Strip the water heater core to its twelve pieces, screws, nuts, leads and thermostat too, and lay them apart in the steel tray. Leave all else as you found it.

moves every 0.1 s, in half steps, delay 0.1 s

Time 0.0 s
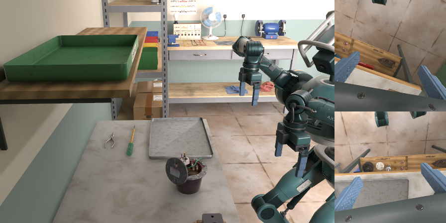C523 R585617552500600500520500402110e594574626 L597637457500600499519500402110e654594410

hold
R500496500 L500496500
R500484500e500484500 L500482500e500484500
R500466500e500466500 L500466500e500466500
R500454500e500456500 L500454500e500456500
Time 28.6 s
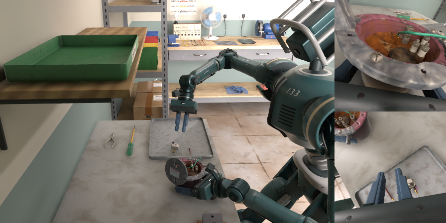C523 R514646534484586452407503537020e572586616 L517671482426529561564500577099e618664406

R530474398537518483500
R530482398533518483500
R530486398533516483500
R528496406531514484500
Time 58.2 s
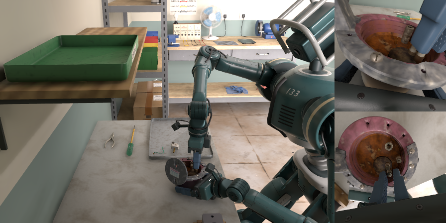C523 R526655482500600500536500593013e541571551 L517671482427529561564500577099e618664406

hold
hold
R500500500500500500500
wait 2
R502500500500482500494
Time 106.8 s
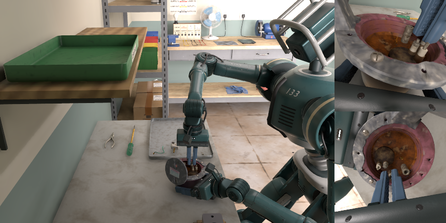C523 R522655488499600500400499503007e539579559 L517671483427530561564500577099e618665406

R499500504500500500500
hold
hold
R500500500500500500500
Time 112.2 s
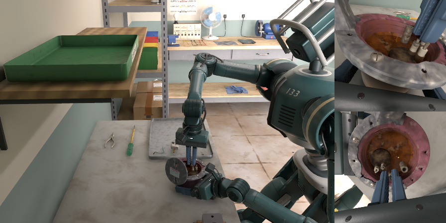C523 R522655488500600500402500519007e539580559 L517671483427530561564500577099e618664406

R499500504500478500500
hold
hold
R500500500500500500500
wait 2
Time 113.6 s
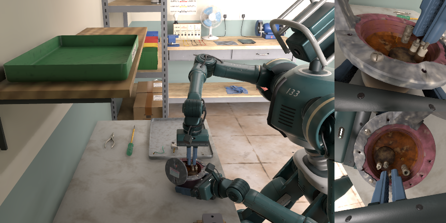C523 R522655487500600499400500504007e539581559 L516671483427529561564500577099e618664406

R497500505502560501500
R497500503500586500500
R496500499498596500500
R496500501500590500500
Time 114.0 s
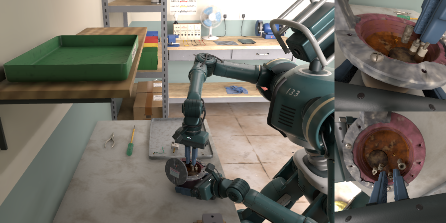C523 R521655488499600500420500560012e539579559 L516671482427530561564500577099e618664406

R499500502500556500500
hold
hold
hold
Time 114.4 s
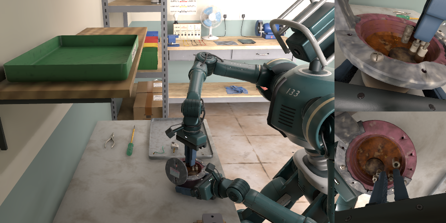C523 R521655488499600500437500578012e539579559 L517671483427529561564500577099e618664405

R502500501501484498494
R504500501501466498500
R504500501500438500500e500500500
R504500501500414500500
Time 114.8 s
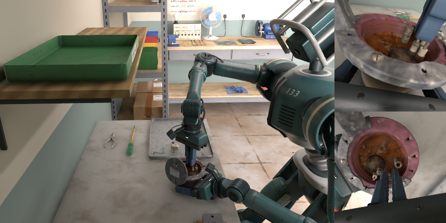C523 R521655488500600500424500565008e539579559 L517671483427529561564500577099e618664405

R504500501502404501500
R503500503502408501500
R501500504502442500500
hold
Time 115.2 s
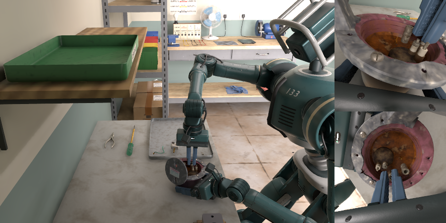C523 R522655488499600500400499506008e539581559 L517671483427530561564500577099e618665406

R499500502500496500500
hold
R499500502502502500505
R499500502502514500500
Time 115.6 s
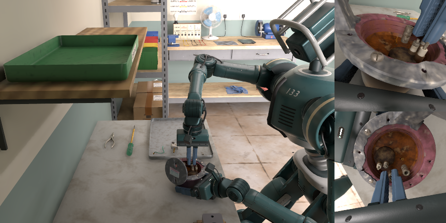C523 R522655488500600499400500502008e539581559 L516671483427530561564500577099e618665406

R499500502500532500500
R499500502500560500500
R498500500500584500500
R498500499500594500500
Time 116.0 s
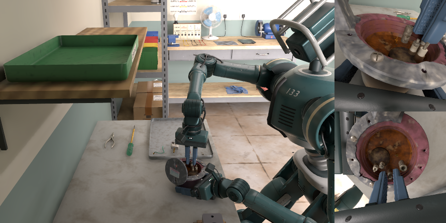C523 R521655488500600500407500536013e539581559 L517671482427530561564500577099e618665406

R498500500500590500500e502484493
R498498500500556500500
hold
hold
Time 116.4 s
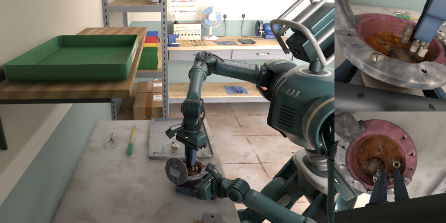C523 R521655488500600500437500578013e539578558 L517671483427529561564500577099e618665405

hold
R502500501500486500494
R502500501500466500500
R502500501502438500500
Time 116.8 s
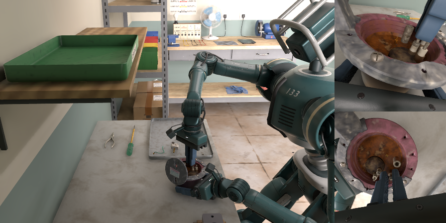C523 R521655488499600500431500573008e539578559 L517671483427530561564500577099e618664405

R502500500502416500500
R502500500500406500500
R502500501500410500497
R502500501500444500500
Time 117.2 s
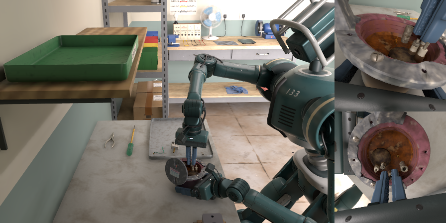C523 R522655488500600500402500518008e539581559 L516671483426530561564500577099e618665406

R500500502
hold
hold
R499500502502514501505
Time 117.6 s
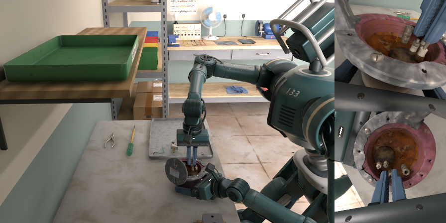C523 R522655488500600499400500502007e539581560 L516671483426529561564500577099e618665406

R499500502502534501500
R500500500500562500500e501490496
R498500500500586498500
R496500499500594500500
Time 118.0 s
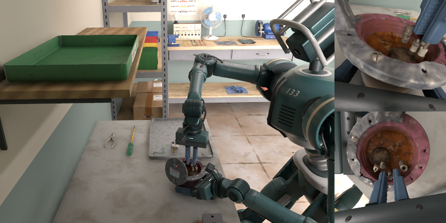C523 R522655488500600500407500536012e539580559 L517671482427530561564500577099e618664406

R496500501500590500500
R498500500500556500500
R500500502500520500500
hold
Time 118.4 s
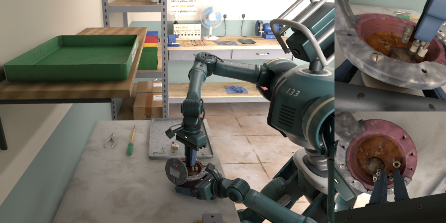C523 R521655488500600500437500578012e539579558 L517671483427529561564500577099e618664405

hold
R502500501500484500494
R502500501500464500500
R502500501502438500500e500500500
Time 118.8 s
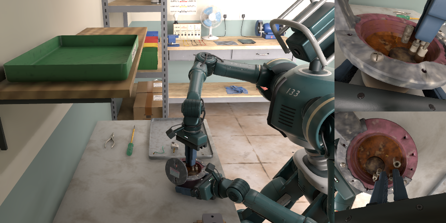C523 R521655488499600500431500573009e539579559 L517671483427529561564500577099e618664405

R502500501502416500500
R504500501500404500500
R502500501500408500500
R502500501502444500500
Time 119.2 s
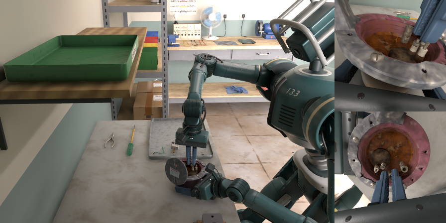C523 R522655488500600499402500518008e539580559 L517671483427530561564500577099e618664406

R500500502502480500500
hold
hold
R499500502500516500505
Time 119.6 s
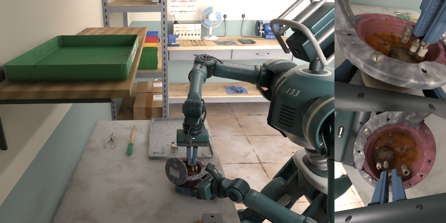C523 R522655488500600500400500501008e539581559 L517671483427529561564500577099e618664406

R497500503500534500500
R496500501500560500500
R498500499500584500500
R496498501500596500500e502484493
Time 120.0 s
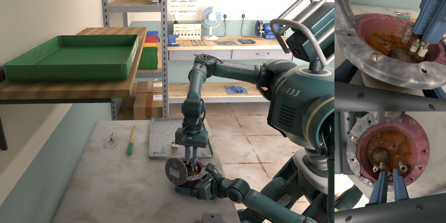C523 R521655488500600500410500544013e539581559 L516671482427530561564500577099e618664406

R496498501500590500500
R498500500500556500500
hold
hold
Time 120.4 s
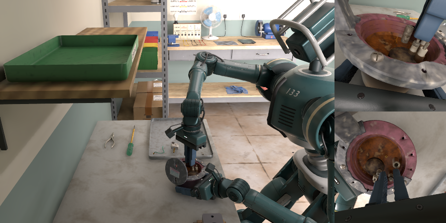C523 R520655488499600500437500578013e539578559 L517671483427530561564500577099e618664405

hold
R504500501502484500494
R504500501502466500500
R504500501500438500500
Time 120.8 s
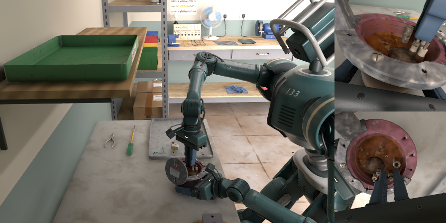C523 R521655488499600500428499570008e539579558 L517671483427530561564500577099e618665406

R504500501500414500500
R504500501502404500500
R502500501502410500497
R500500502500444500500
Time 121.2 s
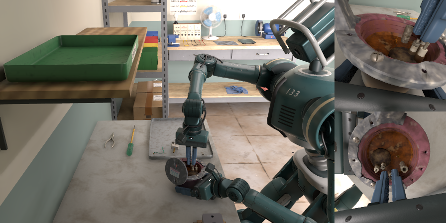C523 R522655487500600500401500511007e539581559 L516671483427529561564500577099e618665406

R500500502500480500500
hold
R499500502
R499500502502502500505
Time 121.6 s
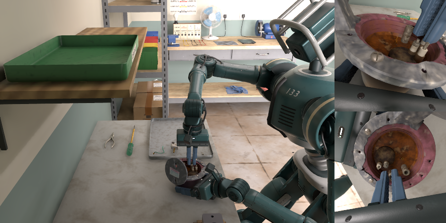C523 R522655488500600500400500502007e539582559 L516671483426529561564500577099e618665406

R499500502502514500500
R500502502500532500500e501490498
R498502500500560500500
R498502499500586500500
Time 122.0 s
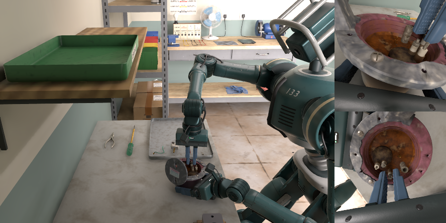C523 R522655488500600500404500527012e539580559 L516671482427530561564500577099e618665406

R496502499500596500500
R496498501500590500500
R498498500500556500500
hold
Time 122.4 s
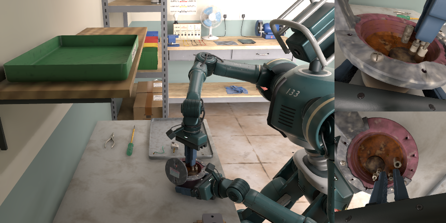C523 R521655488500600500434500576012e539579558 L517671483427530561564500577099e618665406

R502500501500502500500
hold
R500500502500498500494
R502500501500486500500
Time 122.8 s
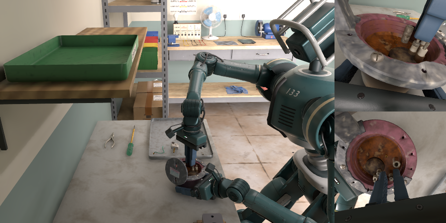C523 R521655488500600500437500578012e539579559 L517671483427530561564500577099e617664405

R502500501500468500500
R502500501502438500500
R504500501502414500500
R504500501502404500500e499506504
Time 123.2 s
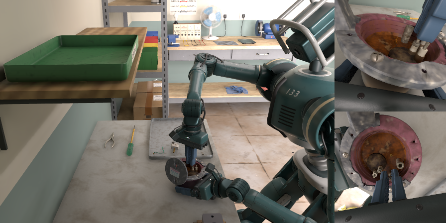C523 R521655488500600500410500544008e539580559 L517671483427530561564500577099e618665406

R502500501500408500500
R500500502500442500500
hold
hold
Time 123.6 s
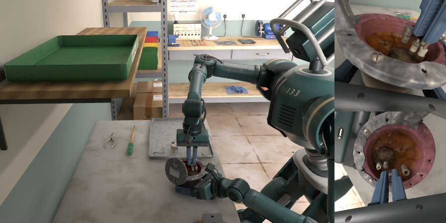C523 R522655487500600499400500502008e539581559 L516671483427530561564500577099e618664406

hold
R499500502502514501505
R497500503502532501500
R498500500500560500500
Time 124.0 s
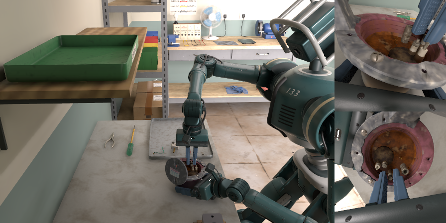C523 R522655488500600500400500510012e539581559 L517671483427530561564500577099e618664406

R496500501500584500500
R496500501500594500500e503486495
R498500500500590500500
R498498500500556500500
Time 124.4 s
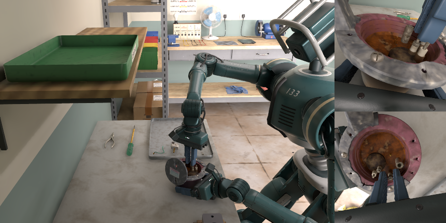C523 R521655488500600500425500566013e539579559 L517671482427530561564500577099e618664406

R500498502500520500500
hold
R502500501
R502500500500496500494
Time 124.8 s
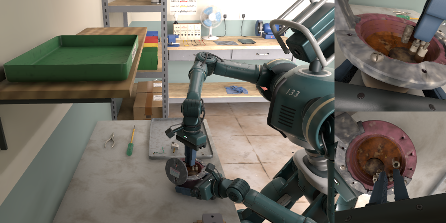C523 R521655488499600500438500578013e539578558 L517671483427530561564500577099e617665405

R502500501500484500500
R502500501500466500500
R502500501502440500500
R504500501502416500500
